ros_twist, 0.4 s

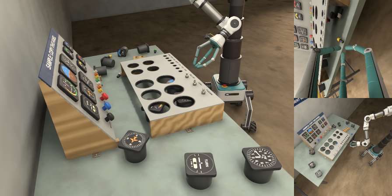R 628 -363 849, 40 -69 -60, 0 66 -75, 18, tips 0 -14 200, 14 8 200, -13 8 200. Base. Camera 1819 -525 1392, -84 -9 -53, -6 100 -8

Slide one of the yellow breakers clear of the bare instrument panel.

twist: {linear: {x: -0.002, y: -0.017, z: -0.027}, angular: {x: -0.24, y: 0.38, z: 0.04}}
gripper: {position: 0.001}
thumb: {thumb_x: 0.000, thumb_y: 0.008, thumb_z: 0.000}
index: {index_x: -0.021, index_y: -0.012, index_z: 0.000}
middle: {middle_x: 0.016, middle_y: -0.009, middle_z: 0.000}
cmd_vel: {linear: {x: 0.000, y: 0.000}, angular: {z: 0.000}}
